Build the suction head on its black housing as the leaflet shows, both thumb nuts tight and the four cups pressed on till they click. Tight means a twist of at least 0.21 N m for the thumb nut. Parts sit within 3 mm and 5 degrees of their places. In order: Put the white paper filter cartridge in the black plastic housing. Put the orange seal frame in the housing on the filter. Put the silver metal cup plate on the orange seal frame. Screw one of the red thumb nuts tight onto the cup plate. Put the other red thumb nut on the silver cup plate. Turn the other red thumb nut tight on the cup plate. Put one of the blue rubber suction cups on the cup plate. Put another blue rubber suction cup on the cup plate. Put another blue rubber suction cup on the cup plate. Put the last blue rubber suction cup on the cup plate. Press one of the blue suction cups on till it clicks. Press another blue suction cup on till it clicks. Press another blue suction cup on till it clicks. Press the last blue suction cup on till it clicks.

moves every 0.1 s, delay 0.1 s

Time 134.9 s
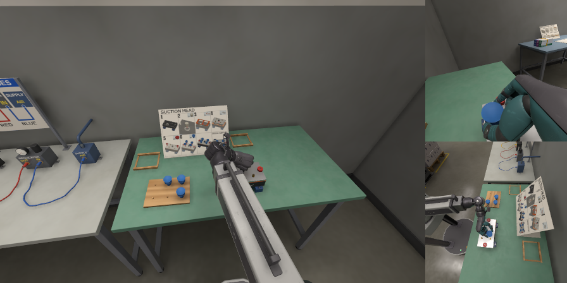C539 R545653402531571564590500457019t515518622i515569623m507535584r492531576l482532568e511621356

R506508502
hold
hold
hold
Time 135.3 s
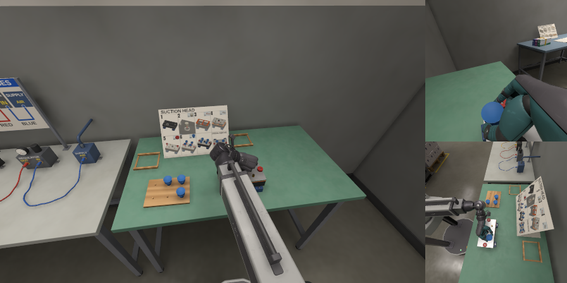C539 R549655403532571563589500455020t515518622i515569623m507535584r492531576l482532568e514624357

hold
R501501501500500501500
R501501500500500504500
R501502500500500505500
R501503501
R501504501
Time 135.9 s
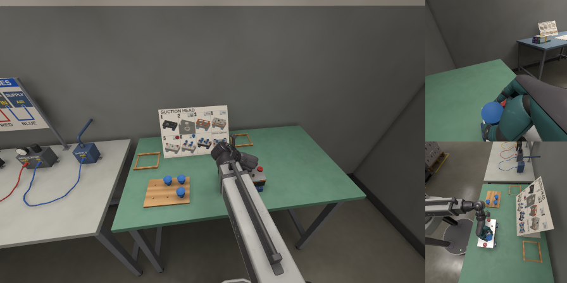C539 R549656403529572563589504455020t515517622i515569623m507535584r492531576l482532568e515623357

R500504501
R500504500
R501504501
R501504501
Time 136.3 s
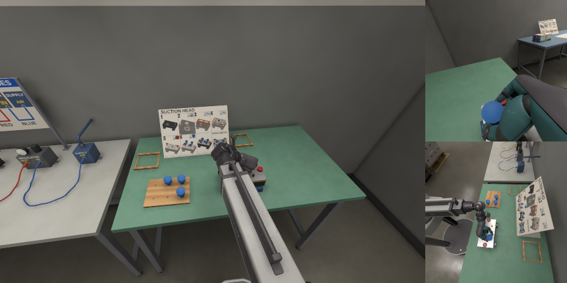C539 R549658403529572563589504455020t515518622i515569623m507535584r492531576l482532568e515624357

hold
hold
hold
hold
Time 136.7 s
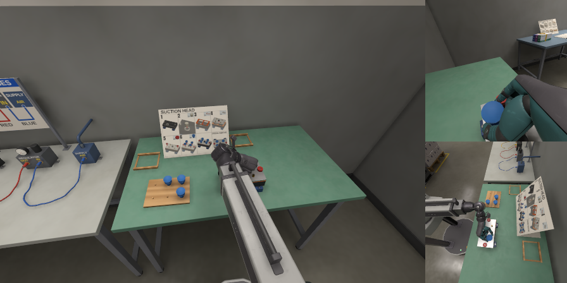C539 R549659403529572563589504455020t515518622i515569623m507535584r492531576l482532568e515625357

R501503501
R501505501t500502500i500498500
Rt500501500i500499500r500500499
R500501500t500499500i500501500r500500499
Rr500499500
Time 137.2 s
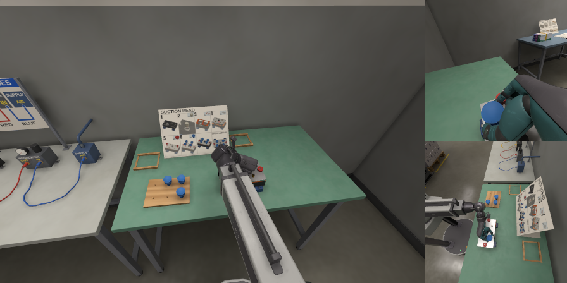C539 R549660403529572563589504455020t515517622i515569623m507535584r492531576l482532568e515626357

Rt500499500i500501500r500500501
Rt500499500i500501500r500500499
Rt500497500i500503500r500500499
Rt500494500i500509500m500500501r500501500l500500501
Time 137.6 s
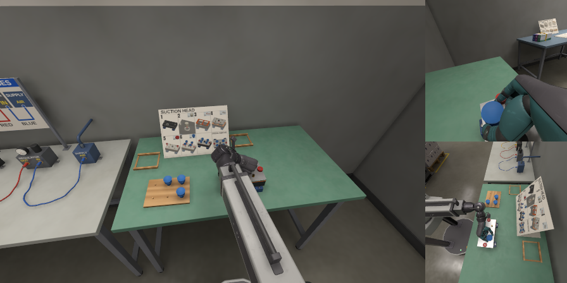C539 R549660403529572563589504455022t515516622i515570623m507535584r492530577l482532569e515626357

Rt500496500i500510500m500501502
Rt500499500r500500501l500501502
Rt500502500
Rm500500501
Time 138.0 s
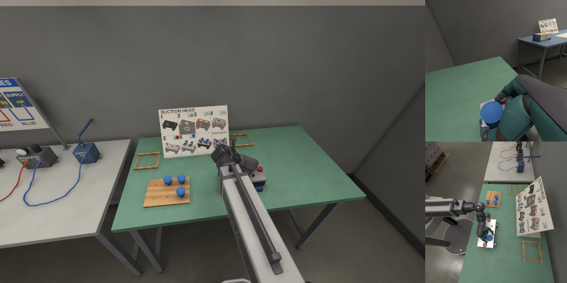C539 R549660403529572563589504455031t515511622i515579623m507536585r492531577l482532569e515626357

Rt500502500
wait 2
R501492501
R499484501t500499500i500501500
R490481497499499500500
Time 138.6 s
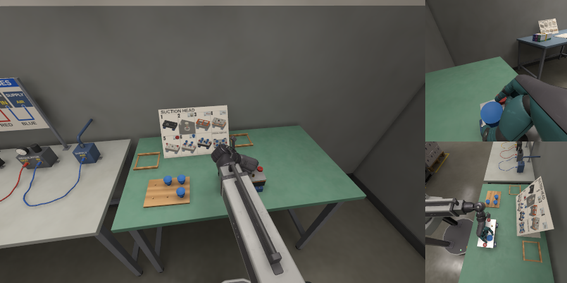C539 R549660403529572563589504455030t515514622i515581623m507536587r492531578l482532570e515625357

R478485493499497500500
R466494489500495500500
R458504486500494500500
R455509484499494500500
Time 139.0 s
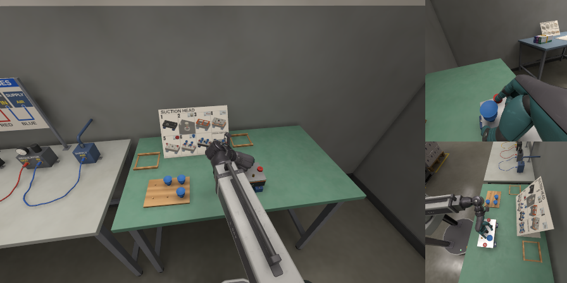C539 R542653400527572564591504458031t515513622i515582623m507536587r492531578l482532570e508620353

R454511483499493500500
R454511482499493500500
R454511481499493500500
R455511481499493500500
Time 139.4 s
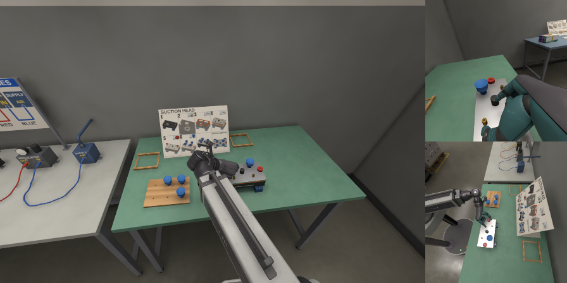C539 R520657392520573566595503468031t515513622i515582623m507536587r492531578l482532570e494623343

R455511481499493500500
R455511480499493500500
R456511479499493500500
R456511478499493500500
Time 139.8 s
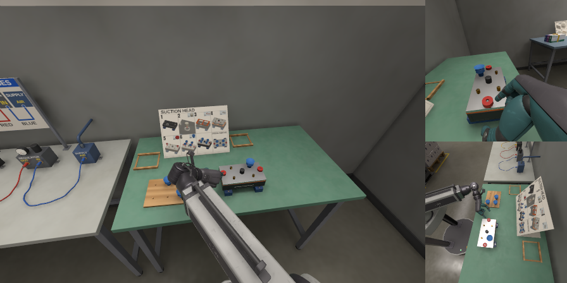C539 R503660385515573567597502476031t515513622i515582623m507536587r492531578l482532570e481626334

R456511478499493500500
R457511477499493500500
R458511477499493500500
R461511478500493500500
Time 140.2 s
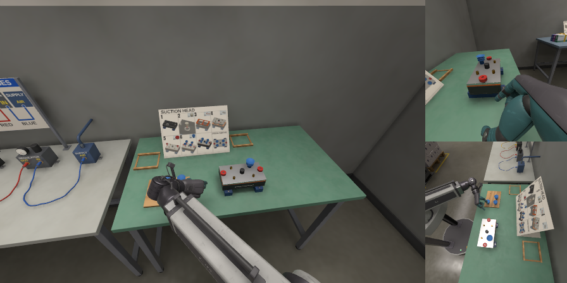C539 R481665374509573568599501487031t515513622i515582623m507536587r492531578l482532570e467630324

R466511481499494500500
R476510487499496500500
R486509493
R495506498
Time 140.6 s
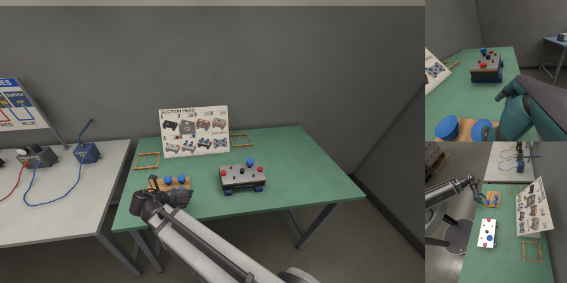C539 R466670366504573568600500495031t515513622i515582623m507536587r492531578l482532570e457634315

R499502500
hold
R501500501500499500500
hold
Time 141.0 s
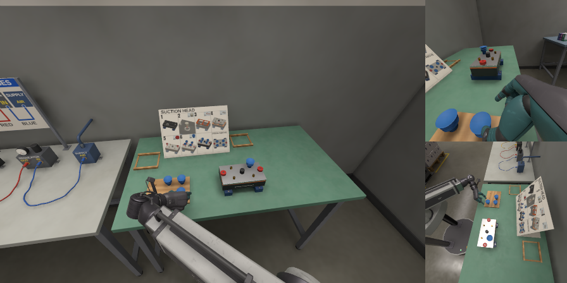C539 R465671365503573568600500495031t515513622i515582623m507536587r492531578l482532570e456635315

hold
R497502508
R494505514
R494509516500500501500
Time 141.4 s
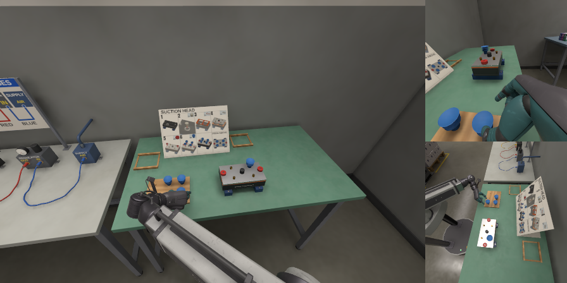C539 R464672366503573568600500496031t515513622i515582623m507536587r492531578l482532570e456635315

R495512513
R498513508
R500512503
R501507501
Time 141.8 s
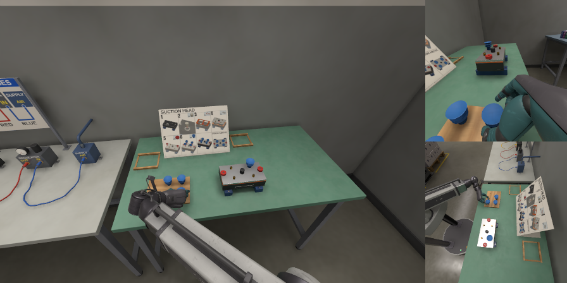C539 R462676371502573568600500496031t515513622i515582623m507536587r492531578l482532570e453639320

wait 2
Rt500504500i500499500
Rt500507500i500495500
Rt500510500i500492500
Rt500509500i500490500
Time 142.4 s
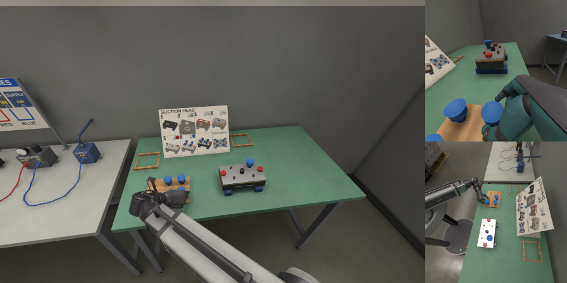C539 R462678371502573568600500496029t515515622i515581623m507536587r492531578l482532570e453641320

Rt500498500i500499500m500500499r500500499
Rt500498500i500501500m500499498r500500498l500500499
Rt500503499i500498500r500500497
Ri500496499l501500499
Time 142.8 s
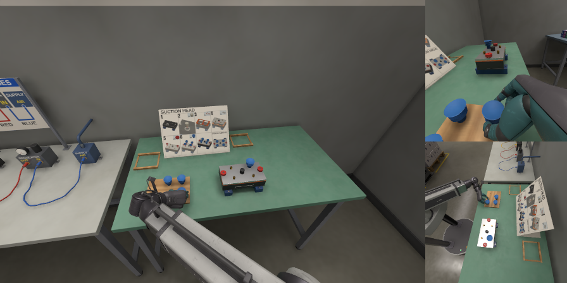C539 R462678371502573568600500496021t515520622i515575623m507536586r492531578l482532570e453641320

Ri500496500m500500499
Rt500504500
Ri500497500
R501496501
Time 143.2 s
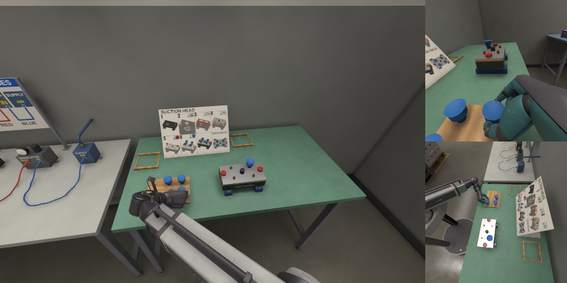C539 R462678371502573568600500496018t515521622i515573623m507536584r492531576l482532569e453641320

R500489501
R501483501
R501480501
R501479501
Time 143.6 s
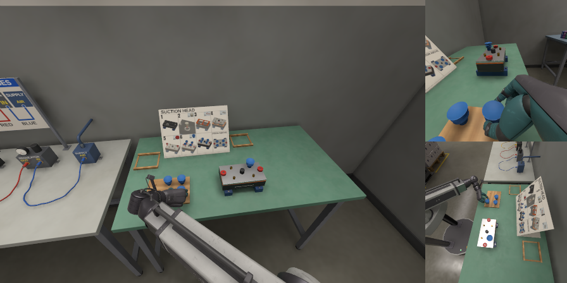C539 R462675371502573568600501496018t515522622i515573623m507536584r492531576l482532569e453637320

R501479501
R504479502
R508479505500501500500
R515480508500502500500
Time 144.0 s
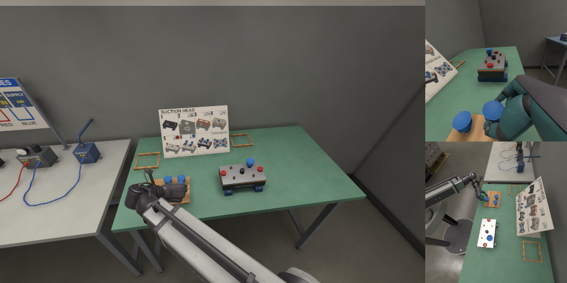C539 R462665371502573568600501496017t515522622i515573623m507536584r492531576l482532569e454630320

R522482512500503500500
R529485515500505500500
R533488517500506500500
R538491519501506499500
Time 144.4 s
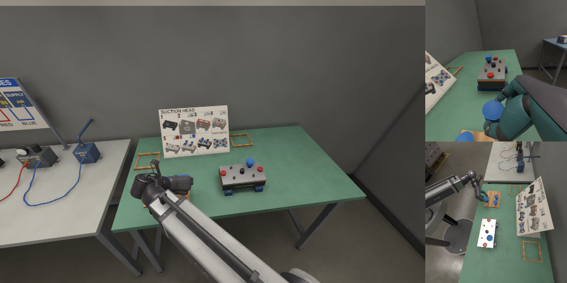C539 R471657375505574568600501492017t515522622i515573623m507536584r492531576l482532569e460623324

R541493521501507499500
R544494522500507500500
R546496523500508500500
R547498523500508500500
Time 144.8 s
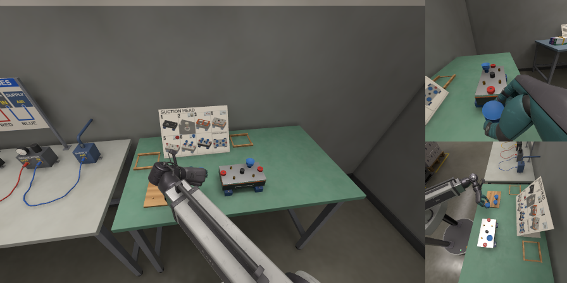C539 R488654383512573567598501482017t515522622i515573623m507536584r492531576l482532569e471621333

R546499523500508499500
R543499522501507499500
R540499521501506500500
R537500519500506500500
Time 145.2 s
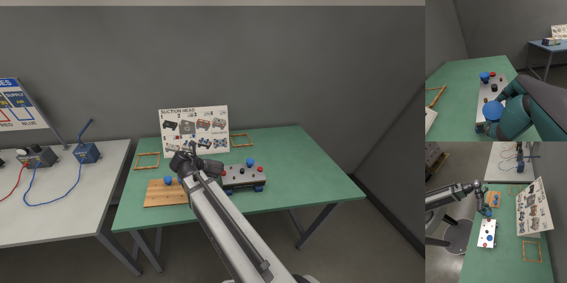C539 R507653392519573565596500471017t515522622i515573623m507536584r492531576l482532569e484620344

R534502517500506500500
R527504513500505499500
R518508509
R509508505
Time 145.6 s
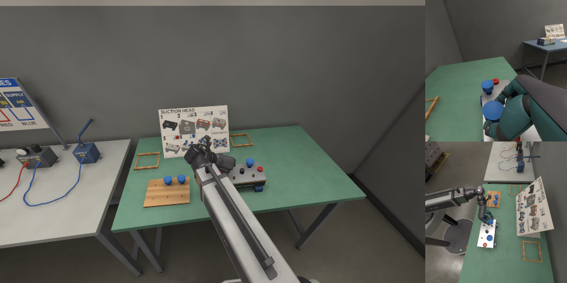C539 R522654399524573563593500464017t515522622i515573623m507536584r492531576l482532569e493621352

hold
R501501501
hold
hold
R500500501499501501500
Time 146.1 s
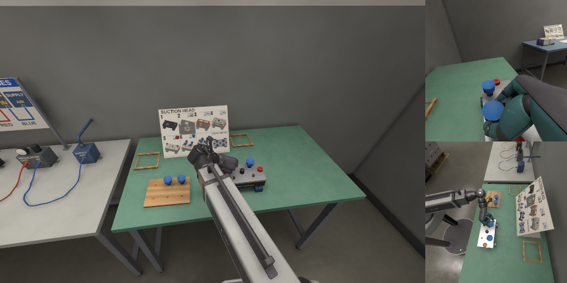C539 R524656400525573563593500463018t515522623i515573623m507536584r492531576l482532569e495623353

R500501501497501501500
R501502501497500501500
R502503501
R501504501
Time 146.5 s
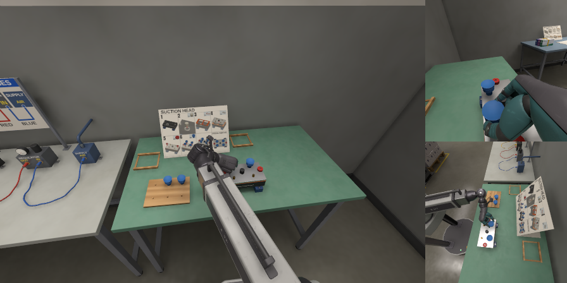C539 R524656400525575561593500463018t515521623i515573623m507536584r492531576l482532569e495622354

R501504501
R501504500
R501505500
R501504501
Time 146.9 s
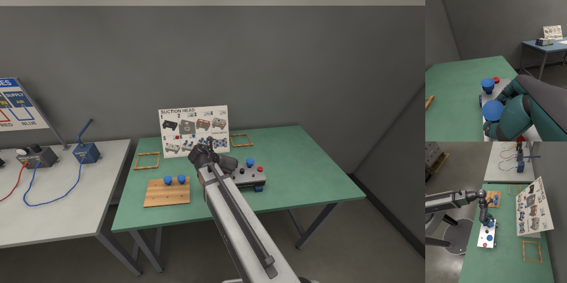C539 R524658400525575561593500463018t515521623i515573623m507536584r492531576l482532569e495623354

hold
hold
hold
hold
R500503501
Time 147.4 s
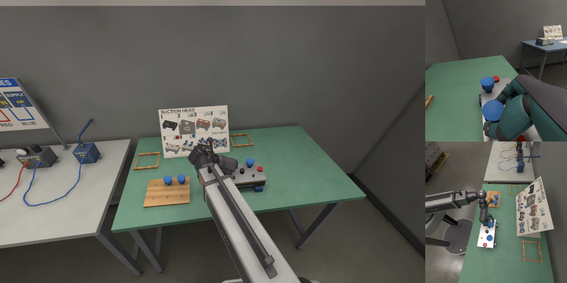C539 R524659400525575561593500463018t515521623i515573623m507536584r492531576l482532569e495624354

R500505501t500503499i500498500
R501504501t500501500i500499500
Rt500499500i500499500r500500499
Ri500501500r500500499
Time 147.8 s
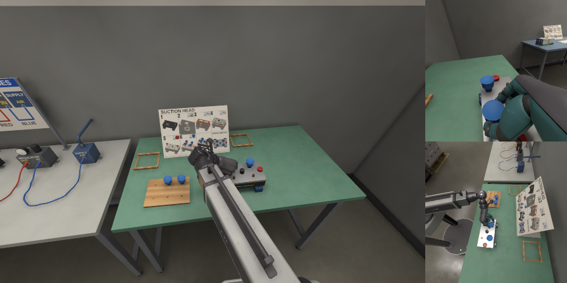C539 R524660400525575561593500463019t515521622i515574623m507536584r492531576l482532569e495625354

Rt500499500r500500501
Rt500499500r500500501
Rt500497500i500503500r500500499
Rt500494500i500508500m500500501r499500500l500500501
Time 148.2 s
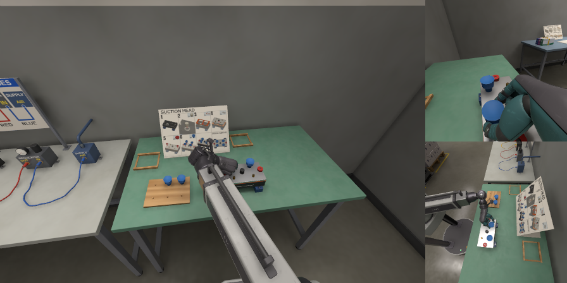C539 R524660400525575561593500463021t514519623i515575623m507536584r492531577l482532569e495625354

Rt500494499m500500502
Ri500504500r500500501l500500502
Rt501499500i500500499m500501501
Ri500499500
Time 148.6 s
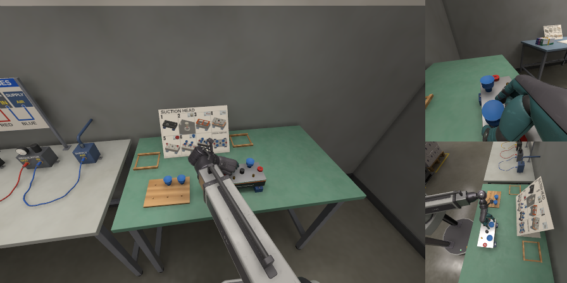C539 R524660400525575561593500463030t515514622i515582623m507536586r491531578l482532570e495625354

hold
hold
R501491500m500500501
R498483500500499500500t500499500i500501500
R487484497500496500500
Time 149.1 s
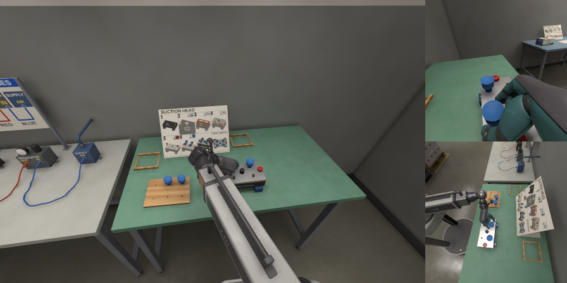C539 R524659400525575561593500463030t515514622i515581623m507537586r492531578l482532570e495624354

R474492493501492500500
R464500490502488500500
R459507490503486500500
R455511489503486500500
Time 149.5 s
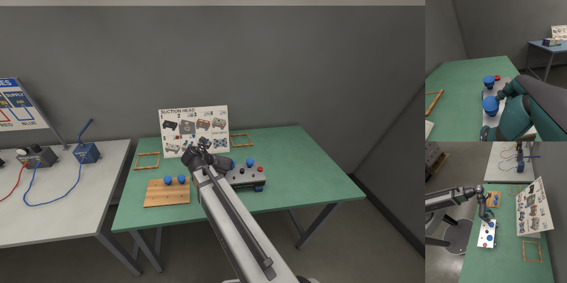C539 R516654398519575564596500471031t515513622i515583623m507536587r492531578l482532570e489621348

R454513488502485500500
R453515488502484500500
R454515489502485501500
R456515489502485501500
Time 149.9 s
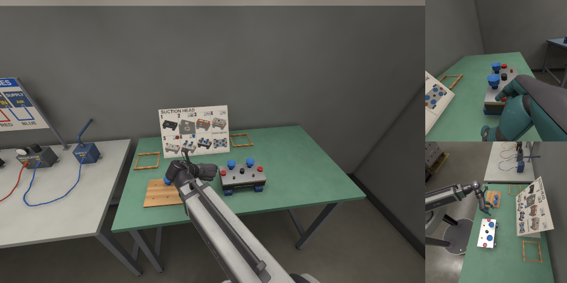C539 R493660392504572570600500494032t515513622i515583623m507536587r492531578l482532570e479626336

R458515490502486501500
R462515491502487500500
R467514492502488500500
R477514495501492501500
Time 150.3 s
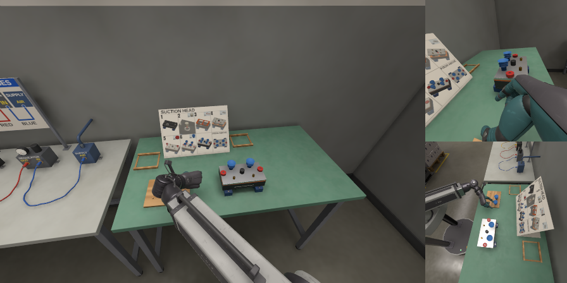C539 R474666388490569572599499514032t515513622i515583623m507536587r492531578l482532570e470633327

R488513497500495501500
R495509499
hold
hold
